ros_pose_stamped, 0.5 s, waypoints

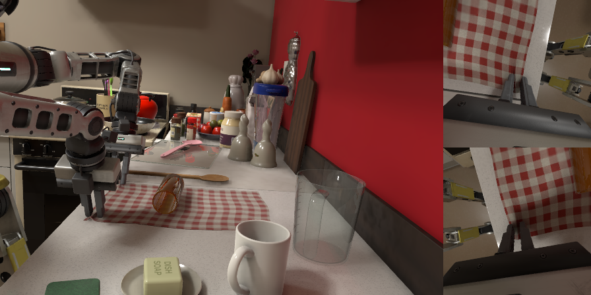R 366 -63 16, -4 34 -94, 99 13 0, 13. L 328 148 16, 4 -34 -94, -99 -13 0, 14. Base. Camera 697 -739 317, -11 97 -20, 99 13 8
right_pose: {position: {x: 0.3661, y: -0.0632, z: 0.0159}, orientation: {x: -0.650, y: -0.740, z: -0.115, w: 0.131}}
right_gripper: {position: 0.0133}
left_pose: {position: {x: 0.3281, y: 0.1483, z: 0.0160}, orientation: {x: 0.739, y: -0.650, z: 0.131, w: 0.116}}
left_gripper: {position: 0.0142}
base: {forward: 0.0000, left: 0.0000, turn_left: 0.000}

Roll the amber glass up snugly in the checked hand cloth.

right_pose: {position: {x: 0.3723, y: -0.0626, z: 0.0140}, orientation: {x: -0.650, y: -0.740, z: -0.116, w: 0.130}}
right_gripper: {position: 0.0000}
left_pose: {position: {x: 0.3353, y: 0.1499, z: 0.0140}, orientation: {x: 0.739, y: -0.650, z: 0.131, w: 0.116}}
left_gripper: {position: 0.0000}
